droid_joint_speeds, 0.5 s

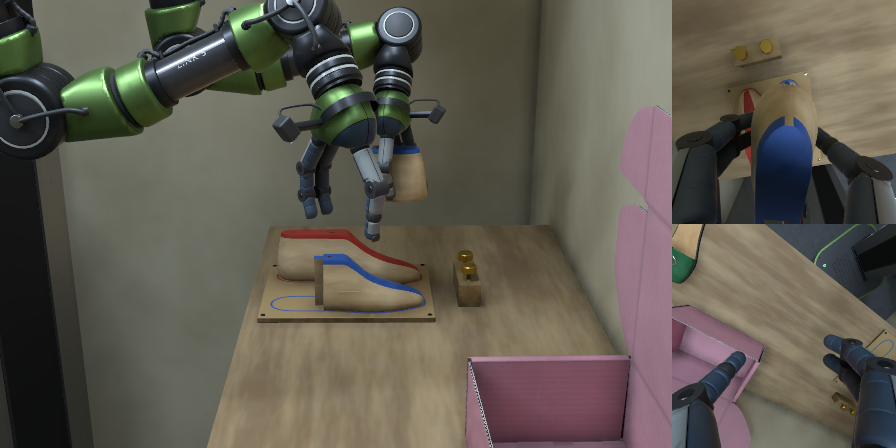R joints -24 11 104 -30 -88 -135, 543 -80 308, 0 0 -100, -88 47 0, 85, tips 0 -52 146, 12 51 147, -12 51 146. L joints 28 0 101 39 -110 78, 439 337 214, 6 4 -100, 10 -99 -3, 54, tips 0 35 145, 12 -36 146, -12 -37 146. Torso joints 842. Base. Camera 984 -1016 669, -41 85 -34, 90 43 -2

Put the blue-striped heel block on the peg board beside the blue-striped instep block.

[0.00, 0.01, -0.01, 0.00, 0.00, 0.00, 0.32, 0.000, 0.000, 0.000, 0.000, 0.000, 0.000, 0.000, 0.000, 0.000, -0.33, -0.57, 0.31, -0.85, 0.03, -1.73, 0.69, 0.000, 0.000, 0.000, 0.000, 0.000, 0.000, 0.000, 0.000, 0.000, 0.000, 0.000, 0.000, 0.000]
